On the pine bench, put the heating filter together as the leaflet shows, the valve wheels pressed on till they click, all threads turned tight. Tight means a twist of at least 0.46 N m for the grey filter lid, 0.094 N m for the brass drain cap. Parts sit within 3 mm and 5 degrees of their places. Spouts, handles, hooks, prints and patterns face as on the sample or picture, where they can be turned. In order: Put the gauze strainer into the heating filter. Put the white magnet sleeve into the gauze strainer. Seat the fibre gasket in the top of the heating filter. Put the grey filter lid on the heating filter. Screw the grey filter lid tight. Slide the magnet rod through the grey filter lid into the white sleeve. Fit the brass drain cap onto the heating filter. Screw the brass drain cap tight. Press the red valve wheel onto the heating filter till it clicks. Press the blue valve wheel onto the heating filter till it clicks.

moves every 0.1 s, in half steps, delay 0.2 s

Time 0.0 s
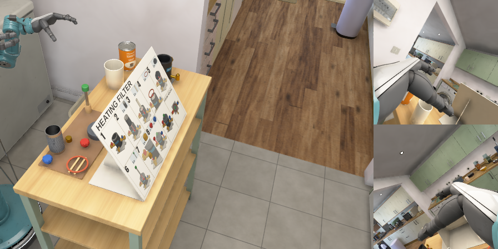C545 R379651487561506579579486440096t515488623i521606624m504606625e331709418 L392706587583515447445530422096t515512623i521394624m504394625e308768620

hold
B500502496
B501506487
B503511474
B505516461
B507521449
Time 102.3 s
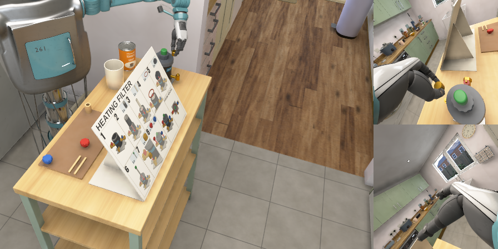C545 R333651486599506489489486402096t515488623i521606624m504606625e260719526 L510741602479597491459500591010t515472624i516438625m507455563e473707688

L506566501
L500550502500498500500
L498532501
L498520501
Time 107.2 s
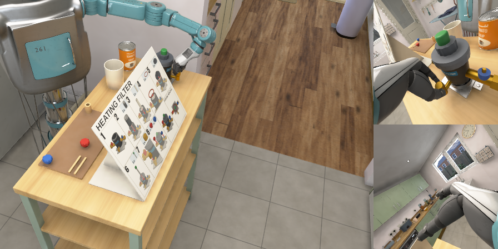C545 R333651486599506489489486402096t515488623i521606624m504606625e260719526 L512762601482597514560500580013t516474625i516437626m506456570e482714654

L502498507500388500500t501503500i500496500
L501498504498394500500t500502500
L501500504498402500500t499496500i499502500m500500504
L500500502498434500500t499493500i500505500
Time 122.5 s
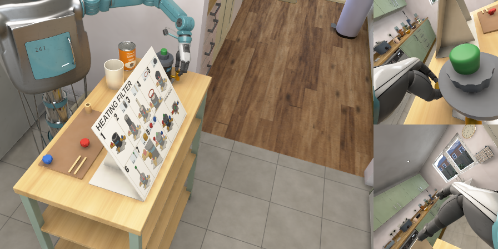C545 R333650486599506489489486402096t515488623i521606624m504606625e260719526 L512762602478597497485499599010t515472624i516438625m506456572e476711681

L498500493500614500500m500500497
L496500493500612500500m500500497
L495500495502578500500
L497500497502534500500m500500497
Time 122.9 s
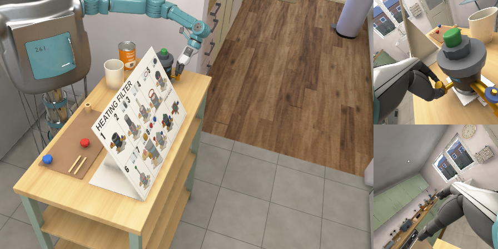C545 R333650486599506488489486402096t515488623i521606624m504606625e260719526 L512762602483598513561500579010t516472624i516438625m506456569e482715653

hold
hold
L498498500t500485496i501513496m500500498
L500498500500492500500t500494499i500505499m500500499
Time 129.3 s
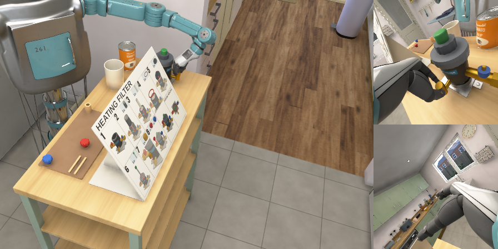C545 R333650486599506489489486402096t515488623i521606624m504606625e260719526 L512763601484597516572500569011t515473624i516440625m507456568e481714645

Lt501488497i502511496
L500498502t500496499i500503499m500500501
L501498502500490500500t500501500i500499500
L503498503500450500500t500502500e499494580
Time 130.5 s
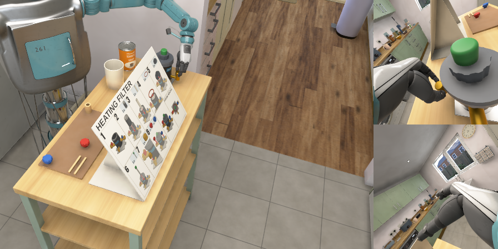C545 R333651486599506489490486402096t515488623i521606624m504606625e260719526 L513762602479598493463499593015t515476624i516435625m507457570e473709687

L500502498500502500500t500498500i500501500
L500502498502528500500t500493499i500507499m500500499
L499502496502564500500t500487497i501512497m500500497
L501502494500590500500t501483495i502516495
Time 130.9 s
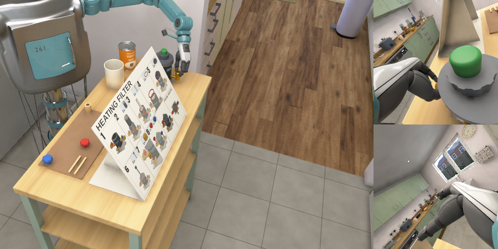C545 R333650486599506489489486402096t515488623i521606624m504606625e260719526 L512762602479597492464499593012t516473625i516436625m507456574e474710686

L499500494498604500500m500500497
L498500493500612500500t501483495i503515495m500500497e532514368
L498502493500614500500t500483495m500500497
L495498495500598500500t500490497i501509497m500500499
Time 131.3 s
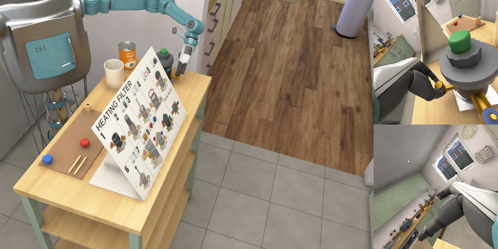C545 R333650486599506488489486402096t515488623i521606624m504606625e260719526 L512763602479597508534500594010t516471624i515437625m507456570e480714665

L495498497502554500500t500498500i499502500m500500501
L499498498502500500500t500501500i499499500m500500502
L502498500502444500500i500498500
L505498505502404500500t500500499i500497500
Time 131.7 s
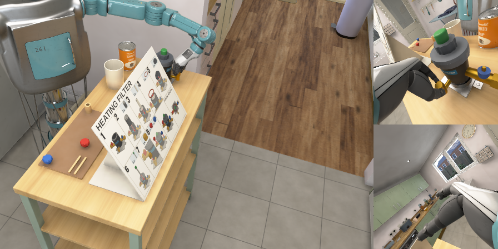C545 R333651486599506489489486402096t515488623i521606624m504606625e260719526 L512763602484597516571500571012t517473625i515437625m507456570e481714649

L502498507500388500500t500501500i500497500
L501498506498388500500t501501500
L499498504498394500500
L501500504498406500500t499497500i500500501m499501503
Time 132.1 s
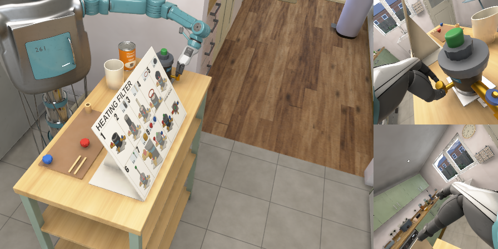C545 R333650486599506489490486402096t515488623i521606624m504606625e260719526 L512762602478597501502499600015t516475625i515434625m507456571e478713677

L500500502498440500500t499494500i500503501
L500500500498476500500i500504500
L500502498t500500499i500506500
L500502498500504502500i500506500
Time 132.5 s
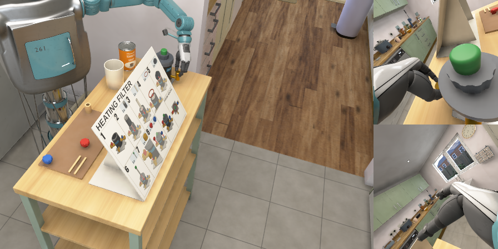C545 R333650486599506489489486402096t515488623i521606624m504606625e260719526 L512762602480598491457500590012t515473625i515435626m506457574e473709688

L500502498500534502500t500493499i500504499
L501502496500570500500t501486497i501509497m500500498
L499502496500594500500t502481496i503513495m500500497e535516416
L499502494500606500500t502481495i503515495
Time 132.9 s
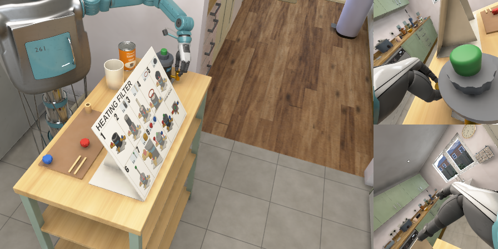C545 R333651486599506489489486402096t515488623i521606624m504606625e260719526 L512762602478597494472500596011t515473624i515437626m506457574e476711682

L498500493500614500500t501481495i502516494m500500497
L495502495500614500500i502517494m500500497
L495500495500590500500m500500497
L497500497502546500500m500500497
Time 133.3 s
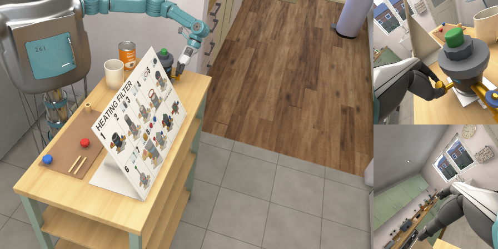C545 R333650486599506488489486402096t515488623i521606624m504606625e260719526 L512763602481597512557501582009t516471625i515438625m506457570e481714655

hold
Lt498481494m500500497
hold
L498500500t499490498i501508498m500500499
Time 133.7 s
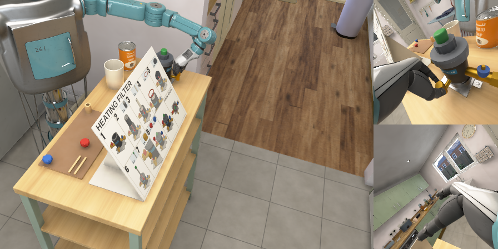C545 R333650486599506489489486402096t515488623i521606624m504606625e260719526 L512763602484597516572501569010t517472625i515438625m506456567e481714645

L498498501t501500500i500501500m500500502
Lt500501500i500499500m500500502
Lt500501500i500498500
L501500502500474498500t500501500i500498500
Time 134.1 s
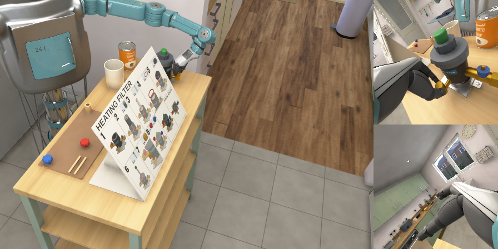C545 R333650486599506489489486402096t515488623i521606624m504606625e260719526 L512762602484597516572500569012t517474625i515437626m506457566e481714646

L503500503500430498500t500502500i500497500
L505500505500398500500t500503499i500495500m500500502e488492645
L502498507500388500500t499502499m500499503
L501498504498390500500t499500500m500499504
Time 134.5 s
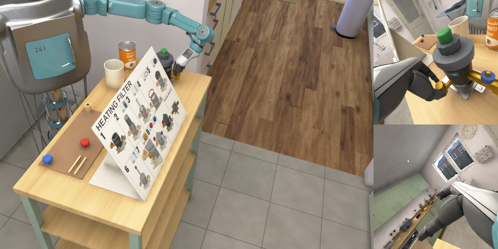C545 R333651486599506489490486402096t515488623i521606624m504606625e260719526 L512763602480597509537499593016t517476625i515434626m506457568e481714664

L501500504498396500500t499499500m500499503
L501500504498410500500t499496500i500504500m500501504
L500500502496446499500t499494500i500506500
Lt499494500i500506500
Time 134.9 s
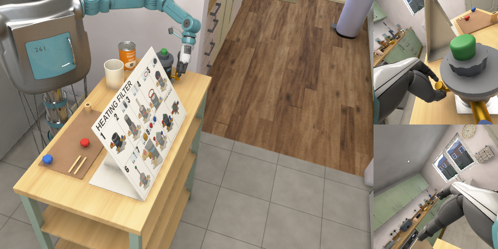C545 R333651486599506489490486402096t515488623i521606624m504606625e260719526 L512763602479598494464498593017t516476625i515431626m506456572e474710686

L500502498t500495500i500506500
L500502498500510502500t500499499i500502499
L500502498501542502500t501492498i501507498m500500499
L499502496500576500500t501485496i502513496m500500497
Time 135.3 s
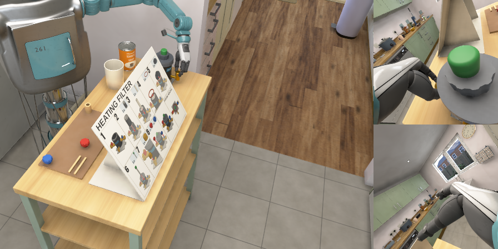C545 R333650486599506489489486402096t515488623i521606624m504606625e260719526 L512762602480598491457500590011t515473625i515436626m506457574e473709688

L499502494500598500500t501482495i503518494
L498500493500608500500t499482495m500500497e537520379
L496500493500612500500m500500497
L495502495500614500500t495483494m500500497
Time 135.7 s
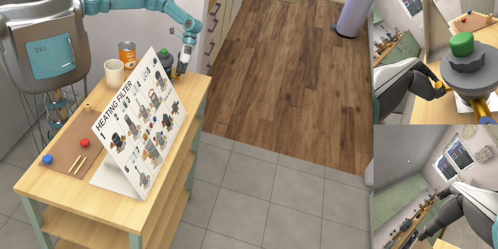C545 R333650486599506488489486402096t515488623i521606624m504606625e260719526 L512763602478597505522500597009t520471625i515438625m506457571e480714670

L495500497500582500500t492483494m500500497
L499498498502538500500
Lt489483495m500500497
L502498499
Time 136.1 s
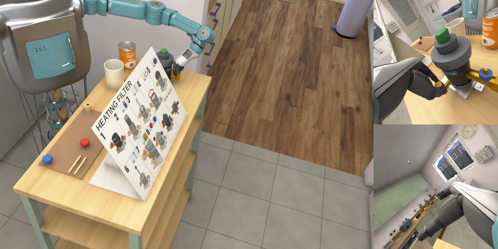C545 R333651486599506489489486402096t515488623i521606624m504606625e260719526 L511763602484597516571501570007t523470624i516439625m506457567e481715647

Lt488484495m500500497
hold
Lt494487496
Lt495494498i501507498
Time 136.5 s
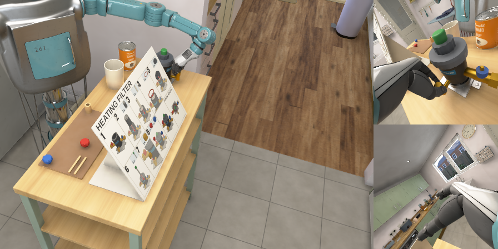C545 R333650486599506489489486402096t515488623i521606624m504606625e260719526 L511763602484597516572501570007t522470624i516439625m507457564e481715646

L505496495t500501500i500499500m500500501
hold
Lt499501500i500498500
L502498499500482498500t498501500i500498500
L504498501500458498500t498503500i500496500
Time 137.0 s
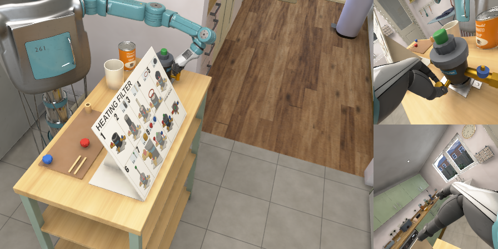C545 R333650486599506489489486402096t515488623i521606624m504606625e260719526 L512763602484597516572501569011t524472625i515437625m507457565e481714645

L505500503500428498500t494503500i500496500m500500502e497494608
L505500503500404500500t492503499i500496500m500502504
L501500504500406502500t494501499m500500506
L501498504498424500500t496498500i500501500m500499508
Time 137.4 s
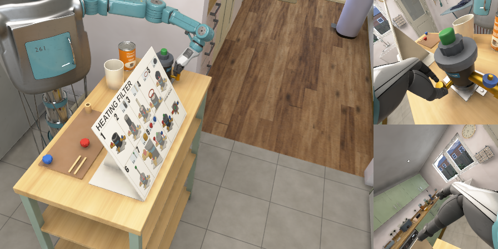C545 R333650486599506489490486402096t515488623i521606624m504606625e260719526 L513763601479597508532499595016t519476625i515432625m507457567e480714665

L501500502498454500500t499495500i500504500
L500502500498482500500t499496500
L500504500500496500500t499500500i500504500
L500502500500500500500t500501500i500504500
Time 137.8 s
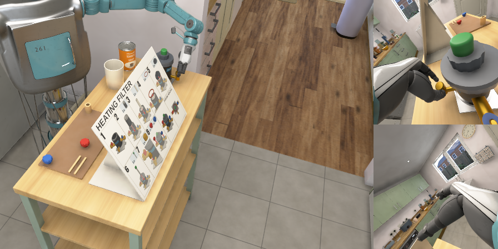C545 R333650486599506489490486402096t515488623i521606624m504606625e260719526 L512762602478597499496500600014t515474624i516434625m507456574e477712678

L500502498500518500500i500504500
L499500498500542500500i500505500
L499502496500570500500t500495499i500504499m500500499
L499502496500596500500t501488498i502510497m500500497
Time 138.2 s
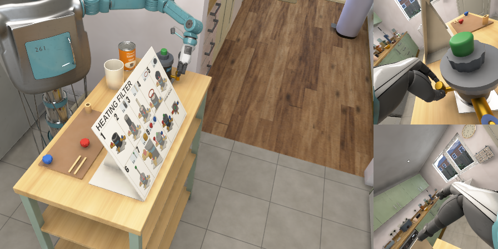C545 R333650486599506489489486402096t515488623i521606624m504606625e260719526 L512763602478597502509500600014t515476624i515437626m507456575e478713674

L495502497502594500500t502483495i503515494
L494498499502576500500t501484496i503516494m500500497
L494498501502546500500t499483495i503516494m500500497
L495498503502520500500t496483495m500500497
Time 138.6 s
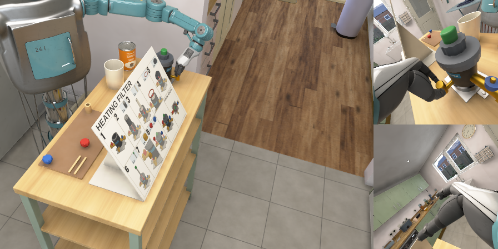C545 R333651486599506488489486402096t515488623i521606624m504606625e260719526 L513763601482597513561500579010t518473624i516439625m507456572e481715649

Lm500500497
L497498503t495482495m500500497
Lt496484496i503514496
Lt498493498i501506498m500500499
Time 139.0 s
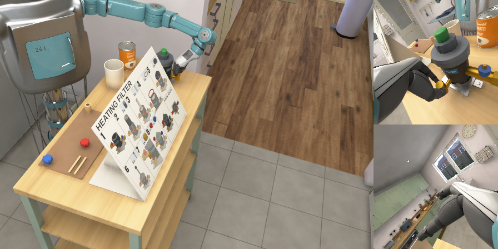C545 R333651486599506489489486402096t515488623i521606624m504606625e260719526 L512763601484597516572500570011t519473624i516439625m507456568e481715645

Lt501500500i500499500m500500502
Lt500501500
L500498502t500502500i500499500
Lt500502500i500498500
Lt500504500i500497500
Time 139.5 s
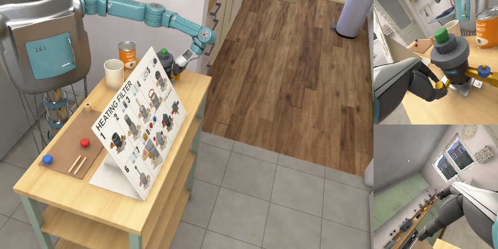C545 R333650486599506489489486402096t515488623i521606624m504606625e260719526 L512763601484597517572500569014t519475625i515437625m507456569e481715645

L500494500t499503500i500493500m500500502
L500488500t498501500m500501503e501488504
L500472500500496500500t497499500m499501504
L498452501500492500500m499500502
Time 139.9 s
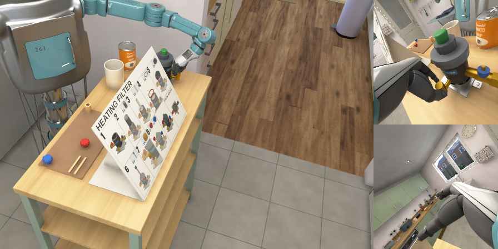C545 R333651486599506489489486402096t515488623i521606624m504606625e260719526 L512762601484597517572500569019t518478625i515432625m507456570e481714645

L492428500500484502500t498505500i500494500m500500502
L485410501500478502500t499508500i500492500m500500501
L471402499499474504500m500500501
L457402498499472504500
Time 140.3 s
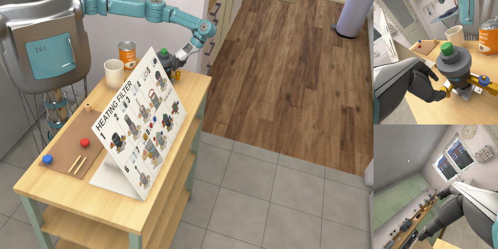C545 R333650486599506489489486402096t515488623i521606624m504606625e260719526 L511750601482597515566500575023t516480625i515427625m506456573e482709652

L442412492499472504500
L428426485499470504500e491484564
L416446474499470504500e490488559
L407464466499470504500e489494547
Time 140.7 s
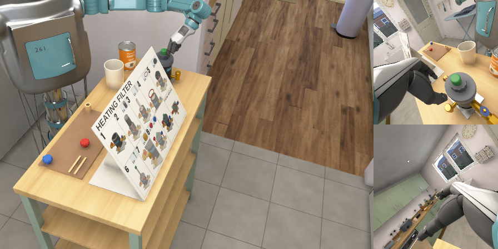C545 R333650486599506489490486402096t515488623i521606624m504606625e260719526 L500730600478597511549501587031t515485625i515422625m506456574e481705666

L404486454501472506500e492502533
L404502446499472506500e495502521
L410516437499470506500e498504510
L413526434499470504500e501502494
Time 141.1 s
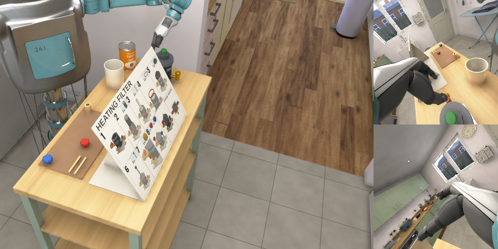C545 R333650486599506489489486402096t515488623i521606624m504606625e260719526 L478724591474596505527502596031t515485625i515422625m506456574e479704673

L418534429499470504500
L424538424499470504500
L429542419499470504500
L433544418499470504500
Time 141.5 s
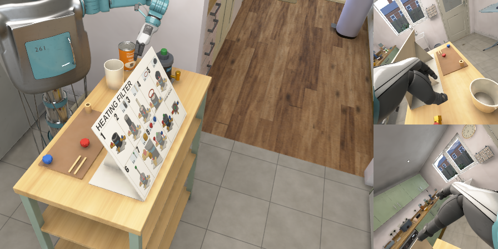C545 R333650486599506489489486402096t515488623i521606624m504606625e260719526 L462729578471596500508503600031t515485625i515422625m506456574e480705670

L436548415499472504500e511502429
L441548412499472504500
L443546410499470504500
L448546409500470502500
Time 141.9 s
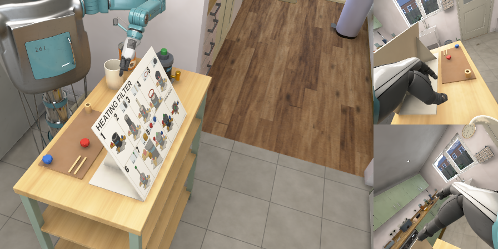C545 R333650486599506489489486402096t515488623i521606624m504606625e260719526 L448738561469595494487502599031t515485625i515422625m506456574e482705654

L453544404498470501500
L455546403500470502500
L458544400500470502500e467518387
L463544399500470502500e459516389
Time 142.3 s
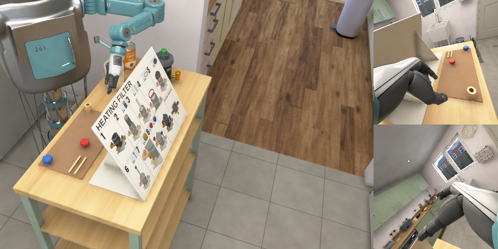C545 R333651486599506488489486402096t515488623i521606624m504606625e260719526 L437747542469594487466502594031t515485625i515422625m506456574e479709632

L467542398500470502500
L471542396500470502500
L475538399498470501500
L479536407498472500500
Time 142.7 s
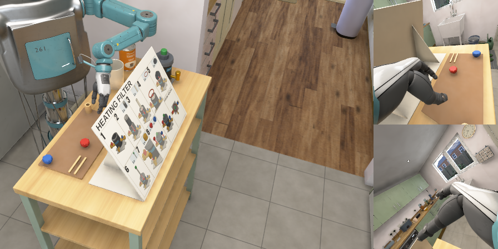C545 R333651486599506489489486402096t515488623i521606624m504606625e260719526 L429755520470593481447500585031t515485625i515422625m506456574e469713610

L486532421500476500500
L492526438500482500500
L496518458500488500500
L498512475500492500500
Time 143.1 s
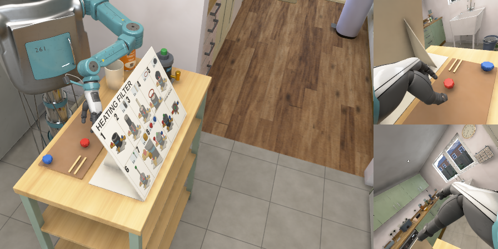C545 R333651486599506488489486402096t515488623i521606624m504606625e260719526 L424762501473593475431499573031t515485625i515422625m506456574e456717596

L499508487
hold
hold
hold
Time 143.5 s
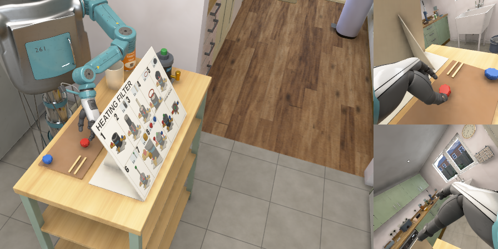C545 R333651486599506489489486402096t515488623i521606624m504606625e260719526 L424764497473593474429499570031t515485625i515422625m506456574e452718593

L500514498
L499528496e494508499
L495536495498500500500e491512496
L495536495
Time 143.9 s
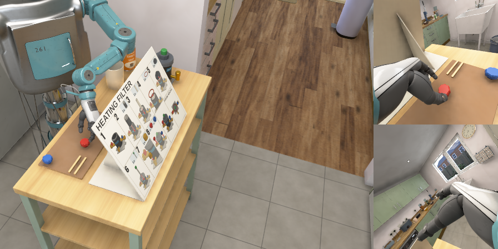C545 R333650486599506489489486402096t515488623i521606624m504606625e260719526 L424767497473593474429499570031t515485625i515422625m506456574e452719593

L495532497
L497520497t500496500i500503500
L499508498t500493500i500505500
L500504500
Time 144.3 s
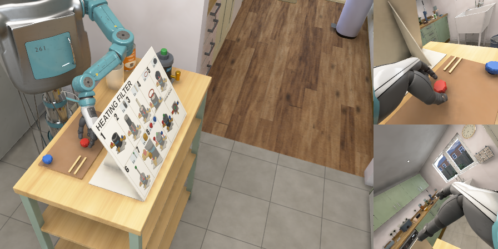C545 R333651486599506489489486402096t515488623i521606624m504606625e260719526 L423773496474593473429500570030t515485625i515422625m506456574e450722592

Lt500495500i500505500
Lt500495500i500505500
hold
Lt500500499i499500500
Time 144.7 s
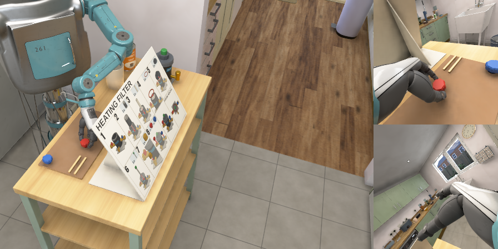C545 R333650486599506489489486402096t515488623i521606624m504606625e260719526 L423774496474593473429500570020t515477625i515428625m506456574e450722592

Lt501487497i501513497m500500499
Lt502474492i503526492m500500497
Lt503465487i505534486
Lm500500497
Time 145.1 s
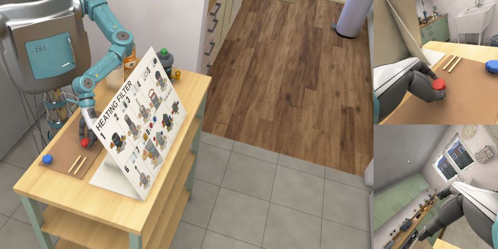C545 R333650486599506489489486402096t515488623i521606624m504606625e260719526 L423774496474593473429500570017t515475624i515430625m506456572e450722592

L500498500t503465486i505534486m500500497
L500490502m500500497
L500476508t506466487m500500497
L503460532
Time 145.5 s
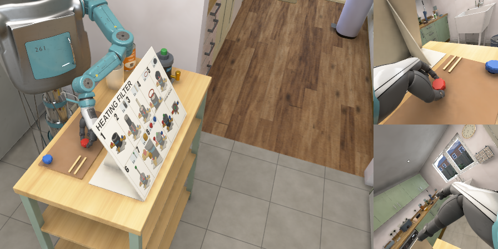C545 R333651486599506489489486402096t515488623i521606624m504606625e260719526 L423773496474593473429500570016t513475624i516431625m506456569e450722592

L505450559t506465486m500500497
L511452585e562472552
L515462602m500500497e567474565
L520470607
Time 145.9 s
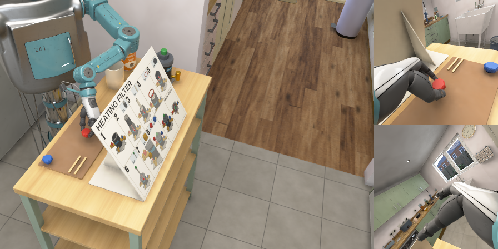C545 R333651486599506489490486402096t515488623i521606624m504606625e260719526 L424764507474593472429501570016t516475624i514431625m506456566e459717599

L523474608
L528474607m500499499
L532478608
L538480608e542482599
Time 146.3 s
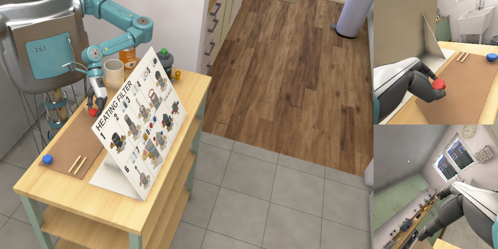C545 R333651486599506489490486402096t515488623i521606624m504606625e260719526 L429757530474592472429501570016t516475624i514431625m506456564e472715616

L543480605e538478608
L548482602e530480616
L552484599
L559482596
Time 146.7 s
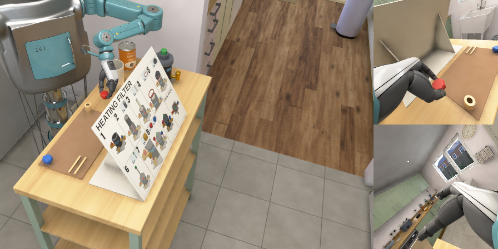C545 R333651486599506489490486402096t515488623i521606624m504606625e260719526 L438753552474592472429501570017t516475624i514431625m506455563e481711639

L566484592
L572484587
L578486580t502465486
L586486572
